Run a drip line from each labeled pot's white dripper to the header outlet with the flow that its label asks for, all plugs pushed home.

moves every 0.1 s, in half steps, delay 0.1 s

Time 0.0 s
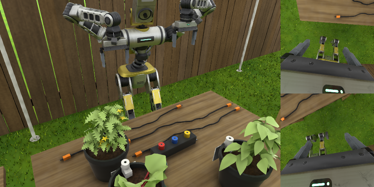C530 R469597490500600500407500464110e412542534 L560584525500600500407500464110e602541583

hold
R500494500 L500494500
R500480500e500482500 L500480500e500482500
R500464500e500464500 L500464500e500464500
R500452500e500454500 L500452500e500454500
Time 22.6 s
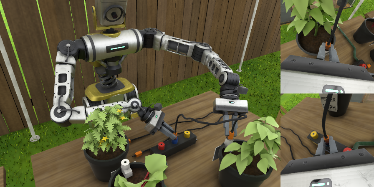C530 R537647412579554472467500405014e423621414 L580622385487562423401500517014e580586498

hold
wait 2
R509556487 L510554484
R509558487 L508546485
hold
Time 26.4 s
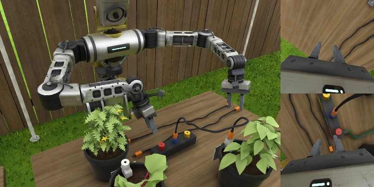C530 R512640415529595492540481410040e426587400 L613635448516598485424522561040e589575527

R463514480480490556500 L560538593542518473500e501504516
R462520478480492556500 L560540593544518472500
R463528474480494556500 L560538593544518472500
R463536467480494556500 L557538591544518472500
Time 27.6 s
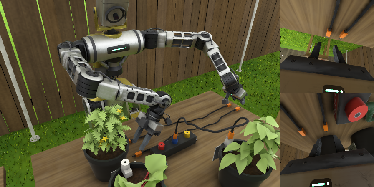C530 R496652404454582466559500419040e455582408 L638652488556577532450500586040e588579533

R501500502
R501500502 L499500498
R501500502
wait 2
R501524502501498498488 L502524499
R501546502505496494500 L503546497500498500500
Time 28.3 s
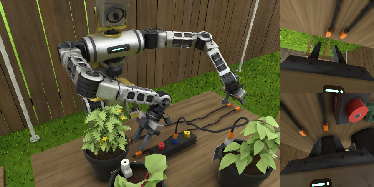C530 R496652404454582466559500419037e455582408 L638652487556577532450500586040e588579533

R500554500 L503554497
R500546500 L501546498e498514480
R501534502 L501534502e499510484
R500522500 L500522500e499504490
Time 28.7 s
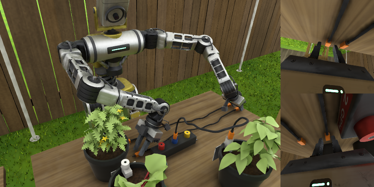C530 R496663404456584467560500420028e455587409 L638662487555577533449500586040e588583528

hold
hold
R498506501
hold
R498504501501500504472 L499504498500500500460
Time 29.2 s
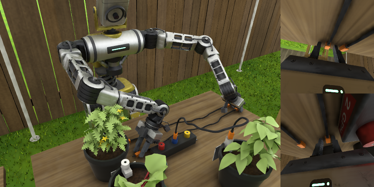C530 R497664404458584467560499420028e455588410 L638664487555576533449500586040e588584527

hold
hold
hold
R498502501 L501500498
R501486502 L496486495
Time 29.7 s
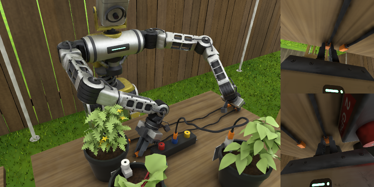C530 R497664404458584467560499420014e455589410 L638664487556576533449500586014e588584527

R507466502 L492466494498500501500
R516436497501500498500 L484446490495496504500
R524414489504500493500 L476438484488492508500
R529402472509502487500e488442487 L465444475481486512500
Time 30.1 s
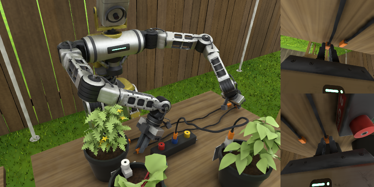C530 R498657404457584467561500420014e456585409 L636658486554578532448501585014e588581529

R532398461512502484500e483440486 L457452469474482516500
R533396452514502479500e473446487 L446458460470478519500
R531396444515502474500e471452488 L437460452469476522500
R526400440518500471500e465460488 L424464444469476522500
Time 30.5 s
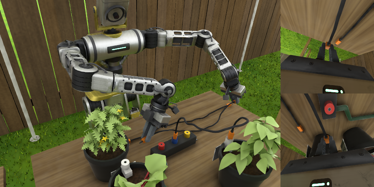C530 R505635397467591475560499420014e452573406 L627647479542588523437510577014e589577534

R517404438520500469500e465462488 L414466438467476521500
R506414438520502469500 L407472434467476521500
R497420436520502469500 L401474430468476520500
R486432440520500469500 L399478428471476521500
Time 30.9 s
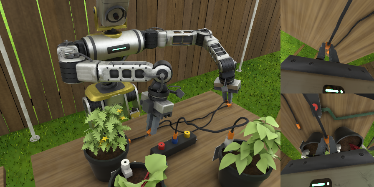C530 R509615384488599489558498419014e445565404 L609639466525597506423516561014e589575534

R476440442520500469500 L399480428473478521500
R469452447520502469500 L399482430472478519500
R462462451520502471500 L399482428472478519500e501494470
R451476454520500471500 L401480428473478521500e496494468
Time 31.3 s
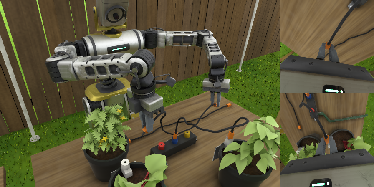C530 R504601371512599504557496418014e436563402 L587635451511599489411515544014e589576529

R443488457522500470500 L401480428473478521500e497498463
R438506460523502472500 L399482430475478520500e498504461
R438520467523502474500 L402482432475480520500e497504457
R444530473520502477500 L415484442479484519500
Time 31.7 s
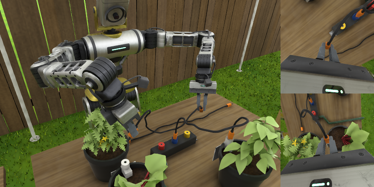C530 R493599362533593519556498417014e424567399 L566631436500596471404508526014e588575521

R456530480516500483500 L434486455482486516500
R476518491510500491500 L463492476
R493506498
L500500500498500501500
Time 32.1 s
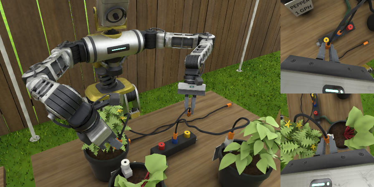C530 R483604358545584530556500417014e418573399 L552628426494591459401500516014e587576514

hold
hold
hold
hold
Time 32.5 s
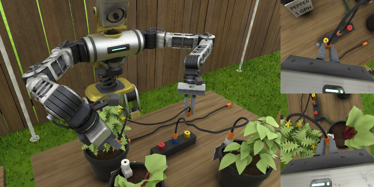C530 R483604358544584530556500417014e418573399 L551628426493591458401500516014e587577514

hold
hold
hold
hold
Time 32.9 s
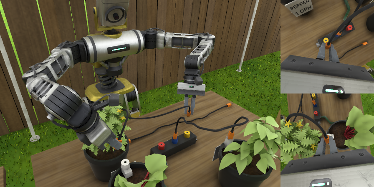C530 R483604358544584530556500417014e418573399 L552628426493591458401500516014e587577514

hold
hold
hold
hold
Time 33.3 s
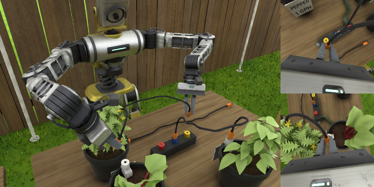C530 R483604358544584530556500417014e418573399 L552628426493591458401500516014e587577514

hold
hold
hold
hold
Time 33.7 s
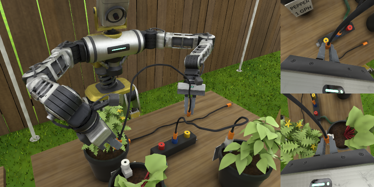C530 R483604358544584530556500417014e418573399 L552628426493591458401500516014e587577514

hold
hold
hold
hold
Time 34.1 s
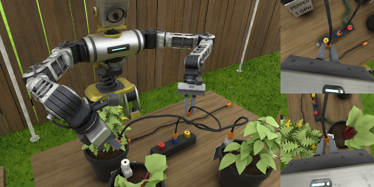C530 R483604358544584530555500417014e418573399 L552628426493591458401500516014e587577514

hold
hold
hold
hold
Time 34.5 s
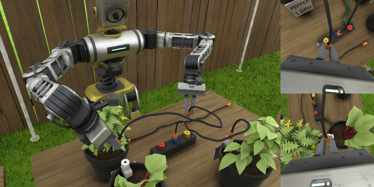C530 R483604358544584530555500417014e418573399 L552628426493591458401500516014e587577514

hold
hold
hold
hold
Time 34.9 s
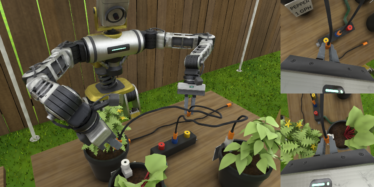C530 R483604358544584530556500417014e418573399 L552628426493591458401500516014e587577514

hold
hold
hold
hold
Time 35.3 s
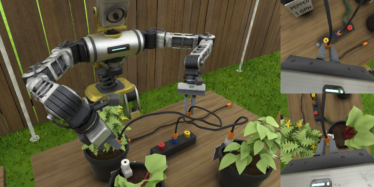C530 R483604358544584530556500417014e418573399 L552628426493591458401500516014e587577514

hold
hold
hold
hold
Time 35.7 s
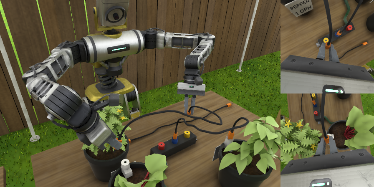C530 R483604358544584530556500417014e418573399 L552628426493591458401500516014e587577514

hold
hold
R510520505511500482500 L500522487480500504500
R520540511523500466500 L501542475460500506500
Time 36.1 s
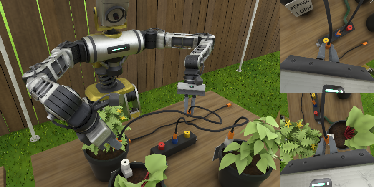C530 R483604358544584530556500417014e418573399 L552628426493591458401500516014e587577514

R519552509528500460500 L501552475452500508500
R517546507526500461500 L499546482454500508500
R512536507520502469500 L499536490462500505500
R507524504513502479500 L498524492474500504500
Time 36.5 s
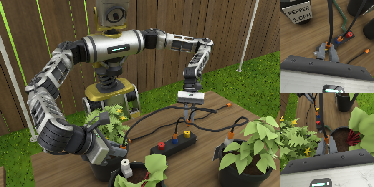C530 R487613360564563543556500417014e418584399 L552638421489573433401500516014e588586523

R502512501507500489500 L499512496486500502500
hold
hold
hold
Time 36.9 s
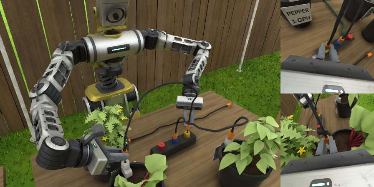C530 R488617360570553547555500417014e419588400 L551641420488564424401500516014e587591527

hold
hold
hold
R499498498
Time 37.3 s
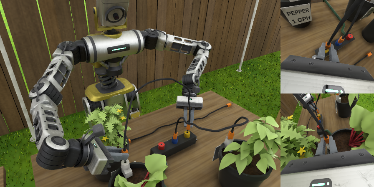C530 R488617360570554547555500417014e419588400 L551641421488564424401500516014e587591527

hold
hold
hold
hold
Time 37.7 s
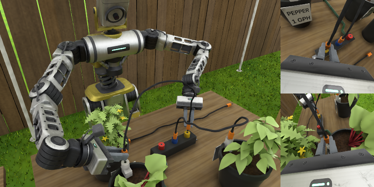C530 R488616360570554547555500417014e419588400 L551641421488564424401500516014e587591527

hold
hold
hold
hold
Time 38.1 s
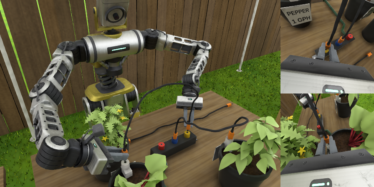C530 R488616360570554547555500417014e419588400 L551641421488564424401500516014e587591527

hold
hold
hold
hold
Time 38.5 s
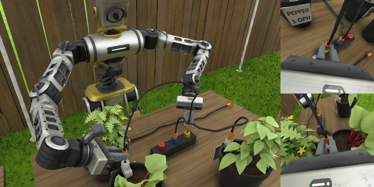C530 R488616360570554547555500417014e419588400 L551641421488564424401500516014e587591527

hold
hold
R500504500 L499506502
R500510500 L499510504
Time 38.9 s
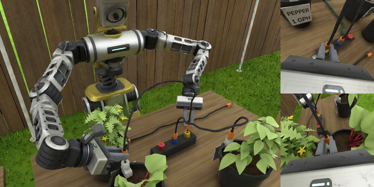C530 R488616360570554547555500417014e419588400 L551641421488564424401500516014e587591527

R502512499 L501512502
R502512499 L500512500
R500512500e500498500 L500512500
R500512500 L500512500
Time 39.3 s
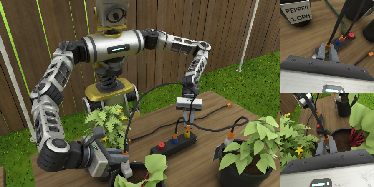C530 R488618360570554547555500417014e420589400 L551643421488564424401500516014e587592527

L501510502
R499506498498500501500
hold
hold
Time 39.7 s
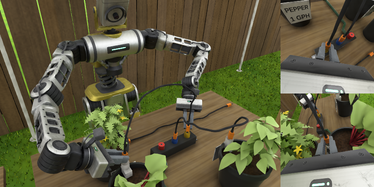C530 R488619360570553547556500417014e420589400 L551644421488563423401500516014e587592527

R503520495 L502520499
R504534493 L503534495
R506540492 L504540493
R509546489 L505544490
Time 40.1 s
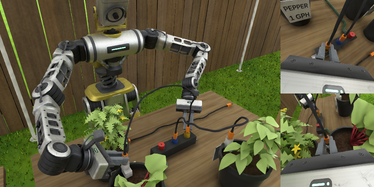C530 R488621360571553547556500417014e422589400 L551645421488563423401501516014e586593526

R509548489 L507546488
R511548488 L507544488
R511550488
L507546488
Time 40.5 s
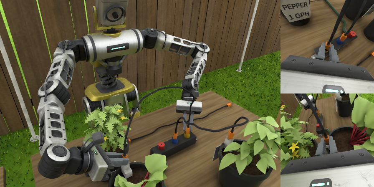C530 R488622360571551548556499417014e427588400 L551646421487562422401501517014e586594526

hold
hold
hold
hold
R508534491 L503532491
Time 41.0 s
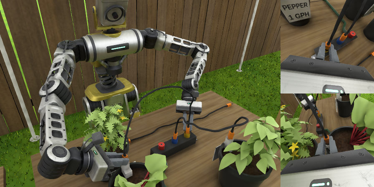C530 R488622360571551548556499417014e427588400 L551646421487561422401501517014e586594526

R505518496 L503518495
R502506499 L500506500
R500498500 L499496502
R498494501
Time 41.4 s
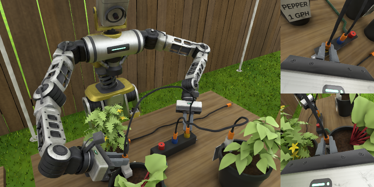C530 R488622360571552548556500417014e421590400 L551646421488563423401500516014e586594527

L499494502
hold
hold
hold
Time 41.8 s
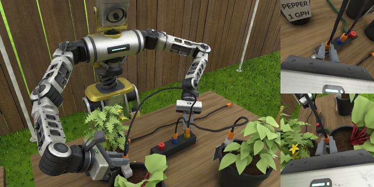C530 R488622360570554547555500417014e419590400 L551646420488564424401500516014e586594526

hold
hold
hold
R501494502500500500526 L499494504500500500526
hold
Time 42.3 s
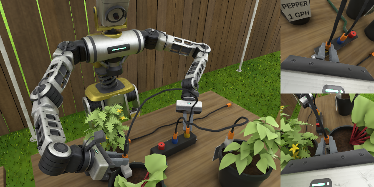C530 R488622360570554547556500417014e419590400 L551646420488564424401500516014e586594526

R499498502
hold
R495504497 L500500500
R487494491 L502490512
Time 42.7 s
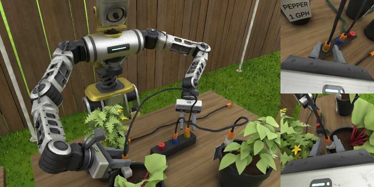C530 R488621360570554547556500417040e419590400 L551646421488564424401500516040e586593527

R476480484 L506478527
R464464478499500502500 L512468545503502497500
R462446478496500507500 L519468555506502494500
R476424491493498519500 L535484558514504485500e503460543
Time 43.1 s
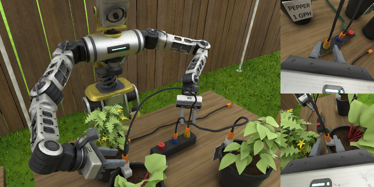C530 R483617357570555547555500417040e420586399 L552641427488565425401501516040e587590532

R494406506488498529500 L547502559523508478500e502464539
R508400527484498536500 L558512560527512473500e499470532
R516406545481498539500e482434501 L565516562531514470500
R526424565479498542500e483440507 L572516566534516469500
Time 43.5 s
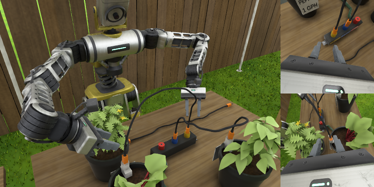C530 R481598358557570542556504417040e419574399 L562640439495576435403513523040e587582541

R533444580477498542500 L575518569539518469500
R538474591477500542500 L578518570539518469500
R542498596475500541500 L577516568539518469500
R540526597474500539500 L577516566539520471500
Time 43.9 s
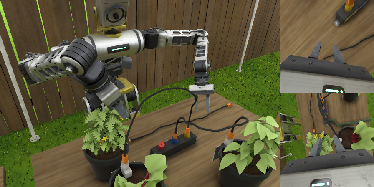C530 R486586372535589531555507417040e417563400 L576643452505589455411524537040e587579546

R537546593476500539500 L576514565538520474500
R528564585478500536500e543492504 L573512561536518474500
R520576580478500536500e545498505 L573512559537518476500
R507588571479502534500e544492507 L570512558537518476500
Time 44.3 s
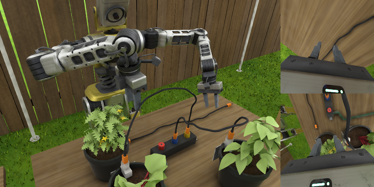C530 R495594394503599511553507415040e425560400 L594647468522596482425528559040e586578548

R496598564480502531500e544498507 L568510557535518479500
R486602557480504531500e546512507 L564508554535516479500
R480604550480504531500 L562508552533516479500
R476606545480504529500 L561510550534516481500
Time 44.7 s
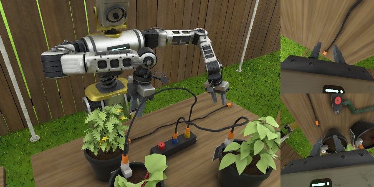C530 R495615408479598495549506413040e435560402 L609649480536593503438521575040e586578548

R471606542481504527500 L559508551532514482500
R466604540480502525500 L556508548532514482500
R465600536482502524500e548546515 L555508544530514482500e503498491
R469586530486502521500 L547506536527512486500
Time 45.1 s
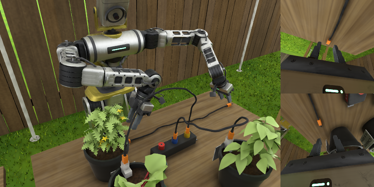C530 R488638417459589481546502411040e445570404 L621651491549585520449509585040e587579547

R477564522488502514500 L535502527520510490500
R487534512494502506500 L517502516511506495500
hold
L500500500
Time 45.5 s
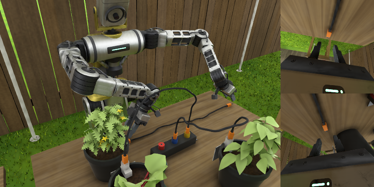C530 R483652422449582474545500411040e452578407 L629652497557577528456500590040e587579546

L500500500
R502506499 L500506500
R502526499 L502526499500496500500
R502546499 L504546499
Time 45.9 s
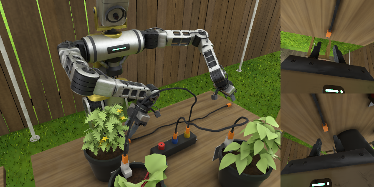C530 R483653422449582474545500411040e452578407 L629653497558577529456500590040e587579546

R500552500 L504552499
R500546500 L500544500
R500532500 L498532499
R499520498 L500520500
